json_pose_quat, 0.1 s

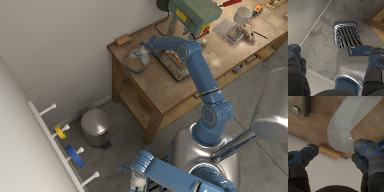R 442 -706 111, 28 -39 -88, 41 87 -25, 60, tips 0 -42 116, 15 41 117, -15 41 118. L 357 169 389, 0 0 -100, 0 -100 0, 115, tips 0 72 116, 15 -71 117, -15 -71 117. Camera 422 357 1433, -3 -47 -88, -98 -15 11
{"right": {"position": [0.442, -0.706, 0.111], "rotation": [0.181, 0.186, 0.951, -0.169], "gripper": 0.060, "thumb": [0.000, -0.042, 0.116], "index": [0.015, 0.041, 0.117], "middle": [-0.015, 0.041, 0.118]}, "left": {"position": [0.357, 0.169, 0.389], "rotation": [0.000, 1.000, 0.000, 0.000], "gripper": 0.115, "thumb": [0.000, 0.072, 0.116], "index": [0.015, -0.071, 0.117], "middle": [-0.015, -0.071, 0.117]}}

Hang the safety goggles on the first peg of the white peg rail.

{"right": {"position": [0.450, -0.710, 0.102], "rotation": [0.184, 0.169, 0.954, -0.166], "index": [0.015, 0.040, 0.117]}}
